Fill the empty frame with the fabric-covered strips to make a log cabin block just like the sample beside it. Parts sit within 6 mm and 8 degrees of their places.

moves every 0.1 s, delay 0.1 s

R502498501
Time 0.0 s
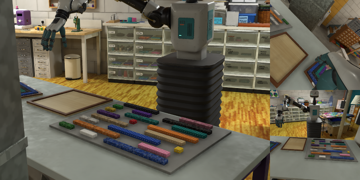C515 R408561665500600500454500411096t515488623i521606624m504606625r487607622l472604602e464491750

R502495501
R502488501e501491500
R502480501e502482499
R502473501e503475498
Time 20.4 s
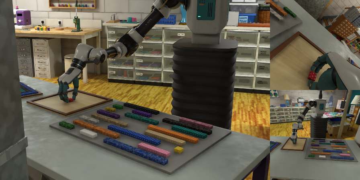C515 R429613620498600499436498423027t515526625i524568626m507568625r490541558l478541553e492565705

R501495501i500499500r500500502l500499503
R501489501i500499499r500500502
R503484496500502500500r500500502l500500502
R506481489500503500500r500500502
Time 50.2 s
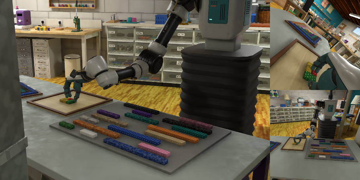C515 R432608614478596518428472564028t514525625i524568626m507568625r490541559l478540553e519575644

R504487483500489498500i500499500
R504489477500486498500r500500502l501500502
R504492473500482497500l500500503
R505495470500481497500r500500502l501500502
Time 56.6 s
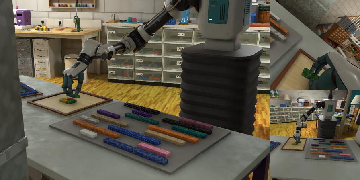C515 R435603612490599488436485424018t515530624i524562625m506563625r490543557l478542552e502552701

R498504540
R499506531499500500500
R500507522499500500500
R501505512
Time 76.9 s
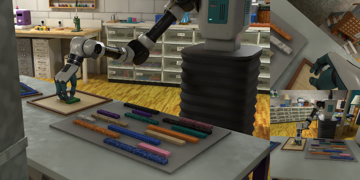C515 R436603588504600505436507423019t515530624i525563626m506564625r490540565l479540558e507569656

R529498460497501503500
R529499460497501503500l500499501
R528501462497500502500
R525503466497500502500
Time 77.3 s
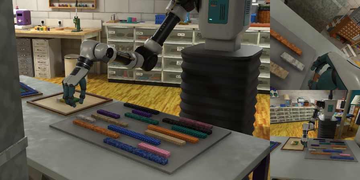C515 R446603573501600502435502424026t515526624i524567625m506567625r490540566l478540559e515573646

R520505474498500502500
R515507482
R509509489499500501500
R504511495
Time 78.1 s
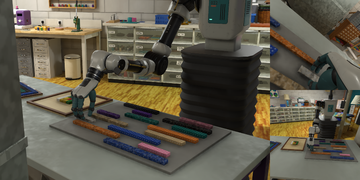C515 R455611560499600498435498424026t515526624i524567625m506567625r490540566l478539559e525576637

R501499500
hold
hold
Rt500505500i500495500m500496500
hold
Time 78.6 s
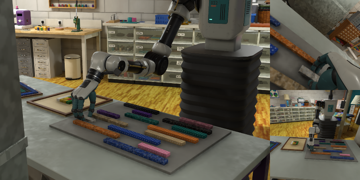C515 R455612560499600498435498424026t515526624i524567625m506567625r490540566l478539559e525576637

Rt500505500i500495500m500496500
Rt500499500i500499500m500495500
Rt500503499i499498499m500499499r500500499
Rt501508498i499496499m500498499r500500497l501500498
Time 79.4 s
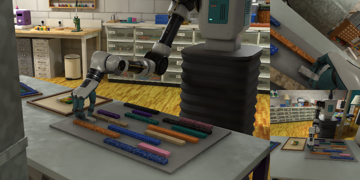C515 R455610560499600498435498424018t515530624i524563626m506564625r490540563l479540557e525576637

R499484504500501500500r500500497l500500498
R496486510501503499500
R490489520501507498500r500501498l500501498
R485491531501511498500
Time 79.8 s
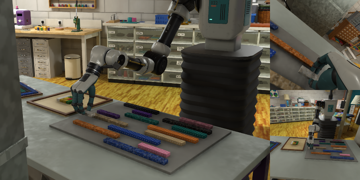C515 R453605563500600499433499426018t515530624i523563626m506563625r491540560l479540554e522575639

R480493541502514498500
R477495547502516497500r499501499l500501499
R475496549502517496500
R474497551503518496500
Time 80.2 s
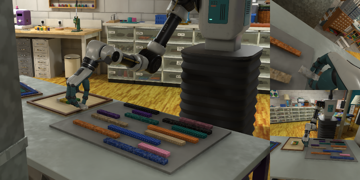C515 R444603580503600501419503441018t515530624i523563626m506563625r490541558l478541553e515574652

R474498551503518496500r500501499
R475499550502517497500
R476499548502516497500
R479500543502515497500
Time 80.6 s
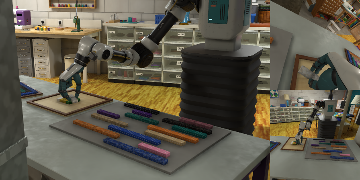C515 R433603601509600502407509464018t515530624i523563626m506563625r490542558l478542552e506569667

R484500534502512498500
R489500524502508499500
R493500514501505499500
R497499506
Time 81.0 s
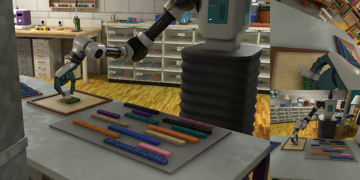C515 R427604614513599503403513479018t515530624i523563626m506563625r490542557l478542552e503565674

hold
hold
Rt500507499i500496499
hold
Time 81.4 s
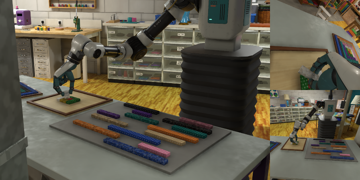C515 R426604615513599503403514480018t515530624i524563626m506563625r490542557l478542552e502564674

hold
R502499499
hold
hold
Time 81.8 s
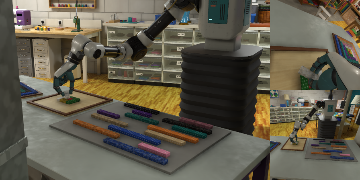C515 R426604615513599503403514480018t515530625i524563626m506563625r490542557l478542552e503565674

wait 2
B498498503
B495495506
B492492509
B489489512
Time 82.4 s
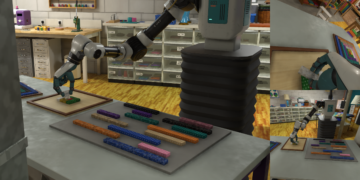C515 R426604614513599503403514478018t515530625i524563626m506563625r490542557l478542552e502565675

B486486515
B483483519
B481481522
B479479524
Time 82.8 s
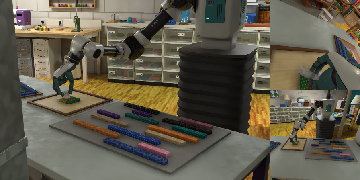C515 R425604614513599504405514473018t515530625i524563626m506563625r490542557l478542552e498565679

B478476526
B475474529
B473472532
B472471533
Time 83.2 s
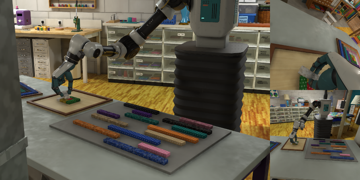C515 R424605614513599505407514465018t515530625i524563626m506563625r490542557l478542552e491565684

B471469534
B469467536
R501498500 B468466537
B467465539
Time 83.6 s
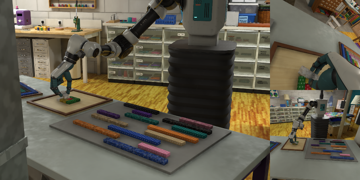C515 R423604614512599506411513456018t515530625i524563626m506563625r490542557l478542552e482565690

B467465539
B467465539
B467465539
B467465539
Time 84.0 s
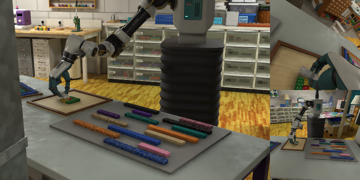C515 R422604613511599507417513446018t515530625i524563626m506563625r490542557l478542552e472565695

B467465538
B468467537
B469468536
B470468535
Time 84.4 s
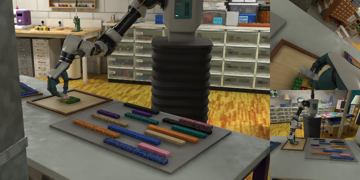C515 R420604613511599508423513437018t515530625i524563626m506563625r490542557l478542552e461565700

B472470533
B473472532
B475474530
B476475527
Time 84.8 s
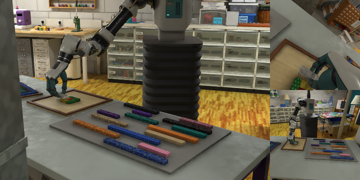C515 R419604612510599509430514430018t515530625i524563626m506563625r490542557l478542552e452565702

B479478524
B481481522
B483483520
B486486516
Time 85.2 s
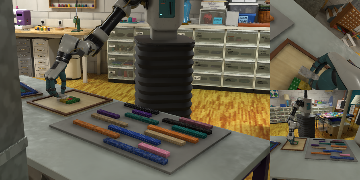C515 R419604611509599510434513426018t515530625i524563626m506563625r490542557l478542552e445565704

B489488513
B492491510
B494494507
B497497504
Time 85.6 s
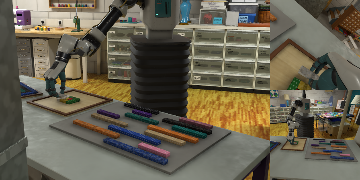C515 R418604611509599510437514424018t515530625i524563626m506563625r490542557l478542552e442565704

hold
Rt502507498
hold
hold
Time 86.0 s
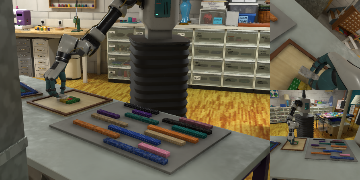C515 R419604610509599510437513424018t515530625i524563626m506563625r490542557l478542552e441565704

hold
R499504504500501500500
R498509506500502499500
R498512505503501497500
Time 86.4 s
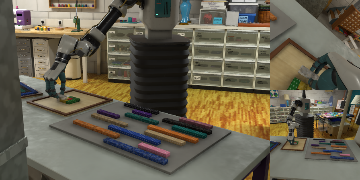C515 R418606612509599510436514424018t516530624i524563626m506563625r490542557l478542552e441565705

R499511502506500495500
R501508501505500495500
R503504502503500497500
R503501504502500499500
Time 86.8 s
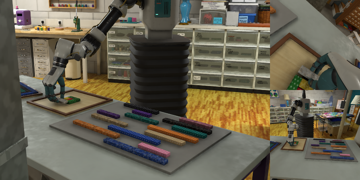C515 R418611612515597517437523426018t516530624i524563626m506563625r490542557l478542552e443565702

R503500503t500507498
hold
hold
hold
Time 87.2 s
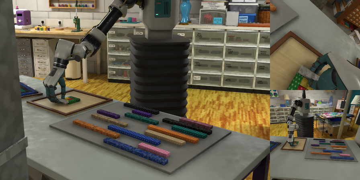C515 R418611613516597518437524426018t515530624i524563626m506563625r490542557l478542552e443565702

Rt500503499i500498499m500499499
Rt501500500i500500501m500499500
Rt500498500i500502500m500502500
Rt500497500i500504500m500504500
Rt500497500
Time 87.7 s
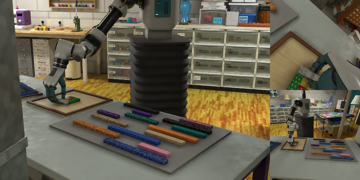C515 R418611613516597518437524426021t515528624i524564626m506565625r490542557l478542552e443565702

Rt500498500i500503500m500502500r500499502l500499501
Rr500499504l500500503
Rl500498505
R501495501l500499503
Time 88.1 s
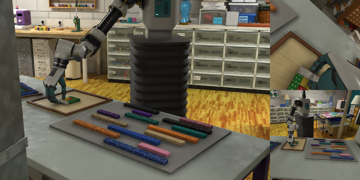C515 R418611613516597518437524426026t515526624i524568626m506567625r490541561l478541555e443565702

R501489501r500500502
R505485499r500500502l501500502
R512484496499500500500r500500502
R523485491498500501500r500500502
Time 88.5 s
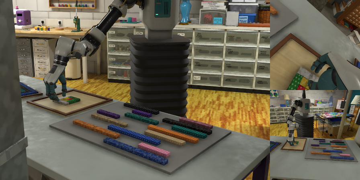C515 R420607612516597517437523426027t515526624i524568626m506567625r490541563l479540558e443564702

R534487487498500502500r500500502l500500501
R544491483498500503500
R551494480497500503500l500499501
R553496479497500503500r500499501
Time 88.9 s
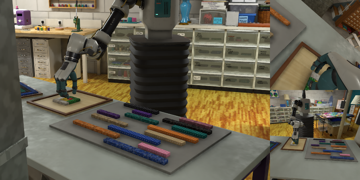C515 R437603605512598514436518425027t515526624i524568626m506567625r490541565l478539559e456570695

R554497478497499503500
R553498479497499503500
R554499479496500503500
R554499479496500503500
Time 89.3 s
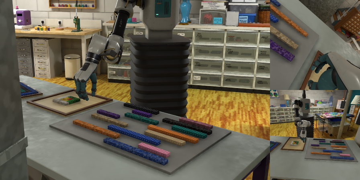C515 R459603596508599509436512424027t515526624i524568626m506567625r490540566l478539560e479574687

R554498479497500503500
R553498479497500503500
R553498479496500503500
R553499480496500503500
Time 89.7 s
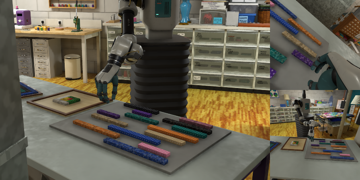C515 R481603586504600505436506424027t515526624i524568626m506567625r490540566l478539560e498571682

R553500480496500503500
R551502481497499502500
R546504483497499502500
R535506487497500502500
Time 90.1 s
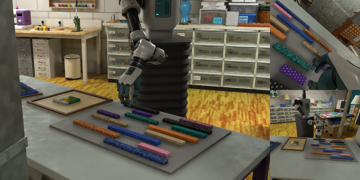C515 R500604579500600501436501423027t515526624i524568626m506567625r490540566l478539560e510566678

R524507491
R515508495
R506510499499500500500
R502511501
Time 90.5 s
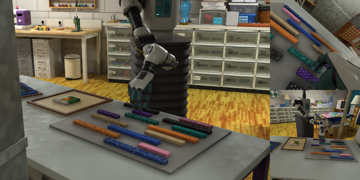C515 R509608575499600499436498423027t515526624i524568626m506567625r490540566l478539560e515560675

R500509501
R500504501
R500500501
hold
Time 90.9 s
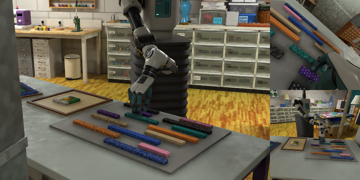C515 R509611575499600498436498423027t515526624i524568626m506567625r490540566l478539560e515561675

hold
R501498501
Rt500505500i499493499m500495500
hold
Rt500505500i500494500m500495500
Rt500499500i500501500m500495500
